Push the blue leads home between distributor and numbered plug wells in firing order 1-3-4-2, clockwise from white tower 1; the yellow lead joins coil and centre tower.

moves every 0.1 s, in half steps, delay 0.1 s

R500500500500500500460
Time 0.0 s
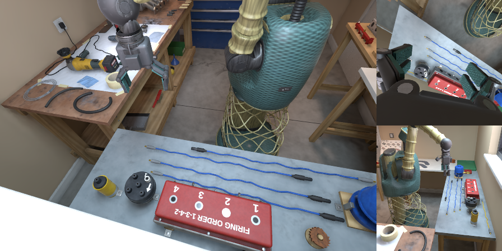C551 R461585360499600500600501501112e558493422

R490504494500500500460e495504480
R471512483499502498460e489512452
R445522467499504498460e477524415
R424532455497506499460e466538383
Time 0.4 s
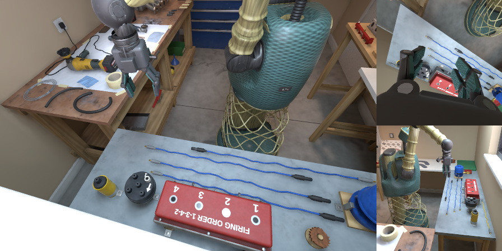C551 R456586358500600499600500500063e557494417

R412536450496508497472e445542387
R411534448496510497500e423538418
R410534451496516497500
R410534451497520499500
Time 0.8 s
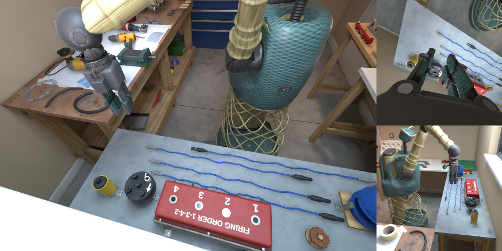C551 R438594347502600497600497494030e545502395

R410536449499526498500
R411536448498530496500e418552443
R416534453496534497500e426554446
R422530456497536499500
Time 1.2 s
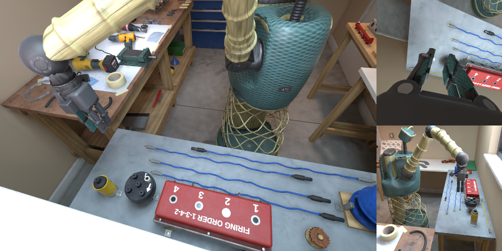C551 R416603335505600496595494471030e521515380

R433524460497538499500e436546470
R439522463497538499500e441542476
R443522466497538499500e449542474
R448522468499538498500
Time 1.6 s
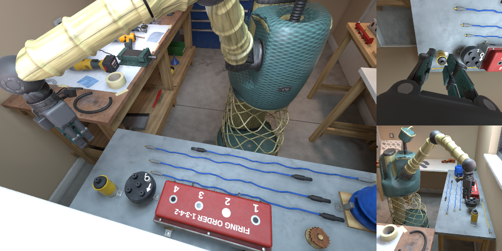C551 R403608328505600494585493449030e511523375

R453520470499538498500
R458520474498538501500
R463522476498538501500
R469522473497538499500
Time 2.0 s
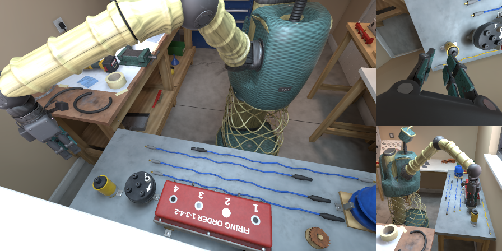C551 R393613321504600492567492426030e502533369

R468524471497538499500
R467528470499538498500e477550471
R467536465500536500500
R466544459498536501500
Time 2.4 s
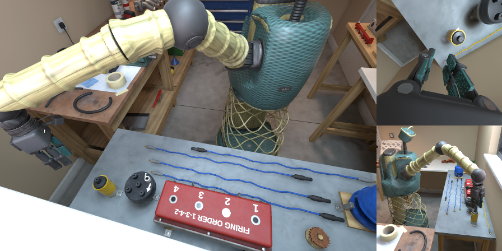C551 R385619315503600491543490410030e495543364

R467548456497538499500
R471552456497538499500
R476554456498536501500
R479554454498536501500
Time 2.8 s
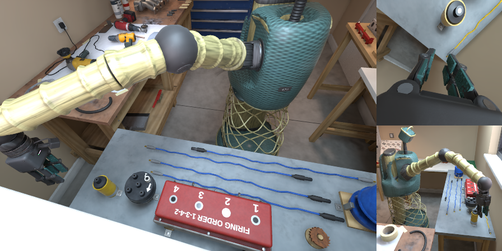C551 R378630305501599489517489402030e488556358

R482554455497538499500
R483556457497538499500e480566479
R484562459498534501500e481568476
R485570461498528501500
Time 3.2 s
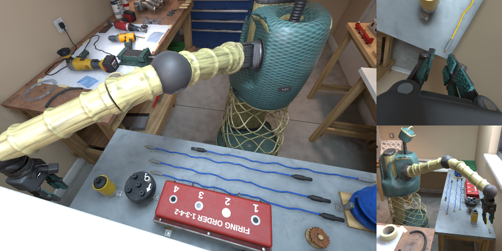C551 R374643295498599489489489401030e483570353

R488568468498520501500
R494558479498510501500
R499536489
R503512496
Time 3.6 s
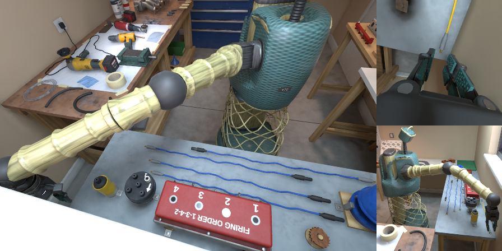C551 R371657289497599489477488403030e479583351

hold
hold
R509492500500500500500
hold
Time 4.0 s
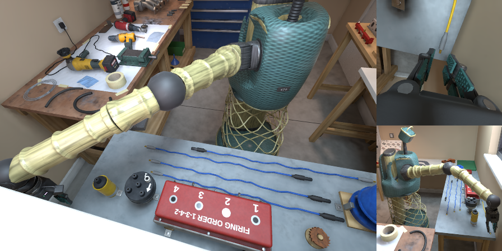C551 R371658288497599488477488404030e480582350

R507498501
R517508498
R529520492
R544530485
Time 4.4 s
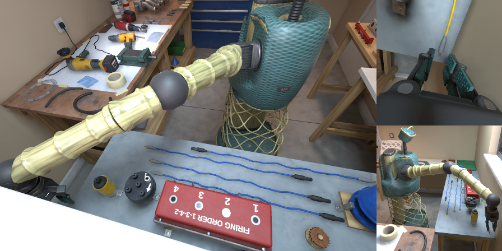C551 R374659288497599488477488404030e482581349

R548538485e532512475
R538542486
R521540489
R506532495
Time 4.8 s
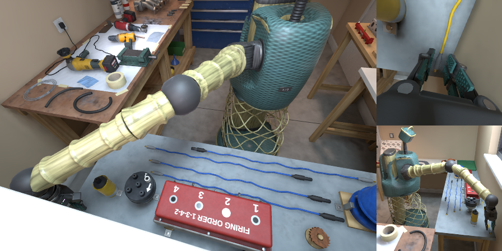C551 R383666284496599488477488404030e489582344

R500524500
R502506499
hold
R504492500498500501470
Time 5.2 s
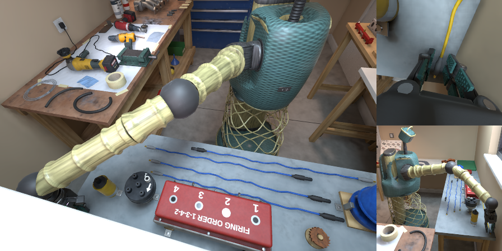C551 R382671284497599488477488404030e489584343

hold
R503498501500500500500
hold
hold
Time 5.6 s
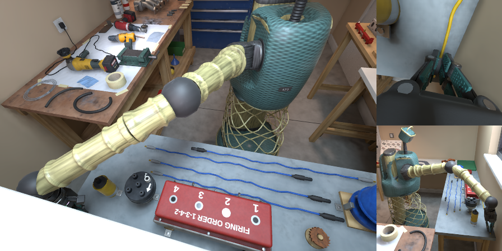C551 R383670283497599488477488404012e489584343

hold
hold
hold
R502480504
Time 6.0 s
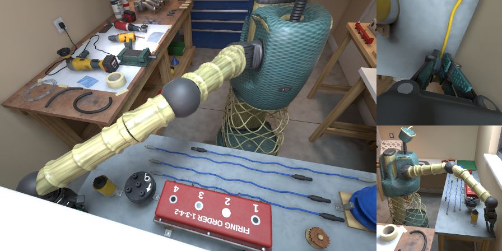C551 R383670284497599488477488404012e489584344

R502452508499500498500
R506420517496498497500e505450513
R511400526496496496500e509440518
R514390529495496494500e508432525
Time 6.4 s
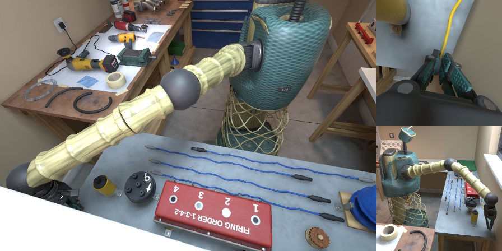C551 R383659286499599486477486404012e490578345

R518394531495496494500e505432529
R525400537493494490500e506428535
R532406542491490487500e507422541
R540416549487488482500e511416548
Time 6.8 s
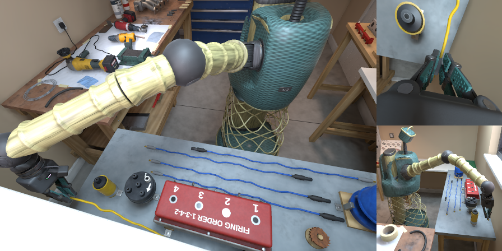C551 R388636293505598481480482404012e493562351

R551420553484488481500
R556420554484486481500
R560418553484486481500
R556418550483486479500e509432563
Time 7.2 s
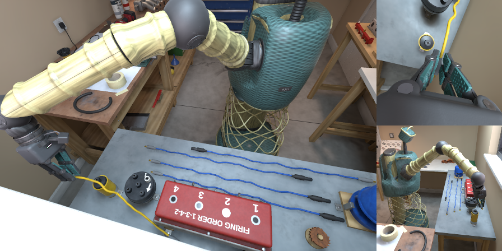C551 R398618305519593470487472405012e496542363

R553416547485486479500
R550414542485486479500
R548408538483486479500
R546404537483486479500e496454567
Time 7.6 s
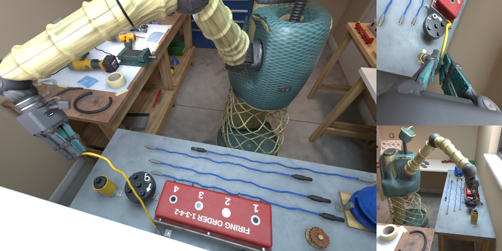C551 R409600315536585461491462408012e498527378

R544402534483484479500e494460564
R541400529483484479500e489466564
R539398528482484478500e487470563
R538398526482486478500e486474561
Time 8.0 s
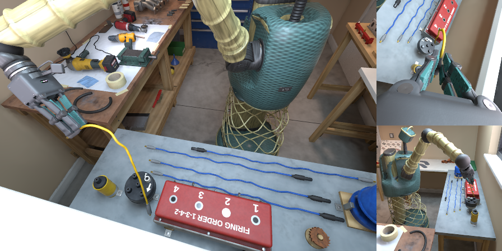C551 R418579322551574456494452413012e498518392

R537398524483486479500e488478560
R535396525483486479500e487482558
R534400523483486479500e487484554
R528418520485488483500e488488544
